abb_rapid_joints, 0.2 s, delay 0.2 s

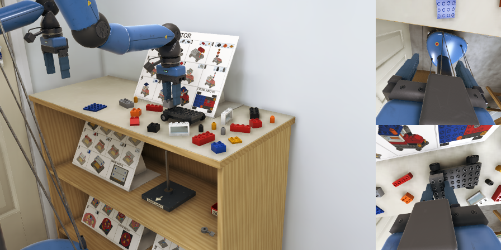R joints -12 17 69 0 -87 3, 529 -117 66, 0 0 -100, 17 -99 0, 30. L joints -15 -28 133 0 -105 20, 254 169 166, 0 0 -100, 9 -100 0, 94. Torso joints 815. Base. Camera -235 -1111 458, 60 71 -36, 76 -65 -3
T_ROB_R: MoveAbsJ [-12.4,17.4,69.3,-0.1,-86.6,2.8], vmax, fine, tool0;
T_ROB_R: g_MoveTo 30.3;
T_ROB_L: MoveAbsJ [-15.0,-27.9,133.2,0.0,-105.3,20.0], vmax, fine, tool0;
T_ROB_L: g_MoveTo 94.0;
Set_torso [815.4];
Set_base [0.0,0.0,0.0];

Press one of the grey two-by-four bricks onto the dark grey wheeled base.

T_ROB_R: MoveAbsJ [-12.5,17.6,68.5,0.0,-86.0,2.5], vmax, fine, tool0;
T_ROB_R: g_MoveTo 0.0;
T_ROB_L: MoveAbsJ [-14.9,-27.9,133.2,0.0,-105.3,20.0], vmax, fine, tool0;
